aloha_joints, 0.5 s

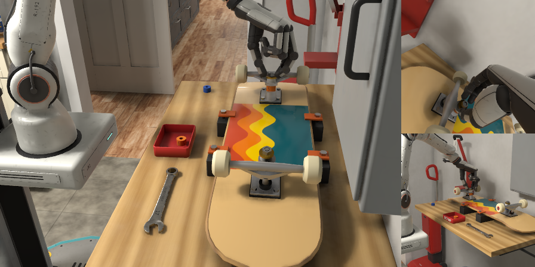R joints -28 10 103 -58 51 43, 642 192 142, 5 -20 -98, 99 -8 6, 21, tips 21 46 177, 33 87 178, 9 88 178, -14 57 94, -31 56 83. Torso joints 492. Base. Camera 647 -903 573, -16 85 -50, 99 16 -4
[-0.492, 0.182, 1.805, -1.015, 0.893, 0.751, 0.15, 0.021, 0.046, 0.177, 0.033, 0.087, 0.178, 0.009, 0.088, 0.178, -0.014, 0.057, 0.094, -0.031, 0.056, 0.083, 0.492, 0.000, 0.000, 0.000]

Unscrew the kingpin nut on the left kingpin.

[-0.625, 0.452, 1.495, -1.388, 1.657, 1.228, 0.15, 0.021, 0.045, 0.177, 0.034, 0.087, 0.178, 0.009, 0.088, 0.178, -0.014, 0.057, 0.094, -0.030, 0.056, 0.084, 0.492, 0.000, 0.000, 0.000]
